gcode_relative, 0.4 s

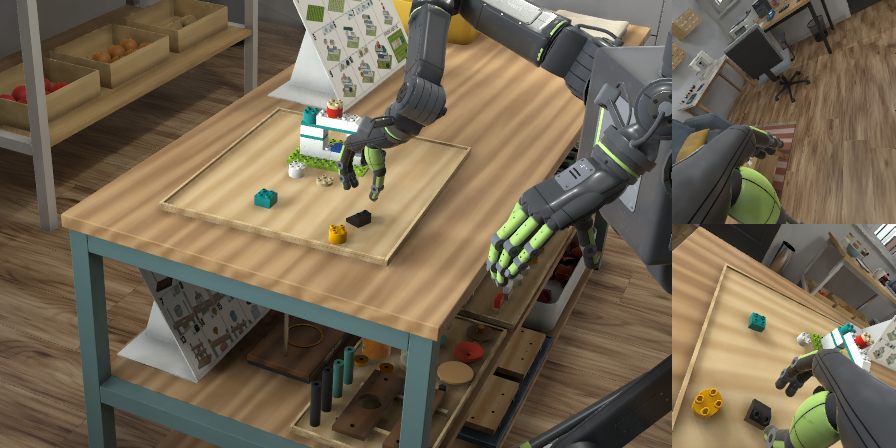R 428 -262 79, 0 0 -100, 51 -86 0, 41, tips 15 19 124, 24 75 125, 6 75 125, -10 40 66, -21 39 59. L 357 355 293, 0 0 -100, -100 0 0, 96, tips 15 12 123, 21 -106 124, 4 -106 125, -13 -107 122, -28 -104 102. Base. Camera 817 1325 912, -19 -85 -49, -98 19 4

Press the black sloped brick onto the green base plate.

T1 G91 G1 X-0.2 Y-0.1 Z2.7 A-0.2 B0.2 C15.8 S41.3
T2 G91 G1 X-0.3 Y0.0 Z0.1
